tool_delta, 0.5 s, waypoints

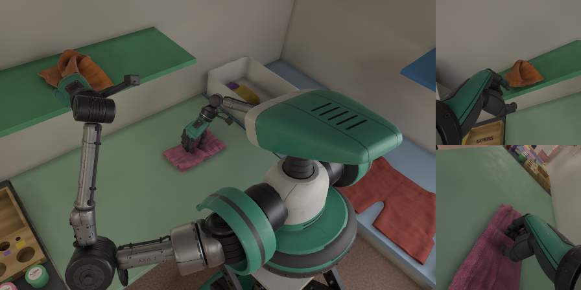R -3 996 920, 0 100 -1, -74 -1 -67, 27, tips 15 28 123, 21 69 125, 4 71 124, -12 67 122, -28 68 110. L -285 545 648, -13 86 49, 67 45 -59, 20, tips 15 -23 124, 15 -71 126, 6 -44 74, -10 -40 66, -21 -39 60. Base. Camera 1015, 6 72 69, 100 -9 0

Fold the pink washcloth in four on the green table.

R500499501500500500518t500489501i500508500m500505501r500510500l500510500 L500500500500500500501t500499500i499501500m500500500r500500500l500500501 B500500500
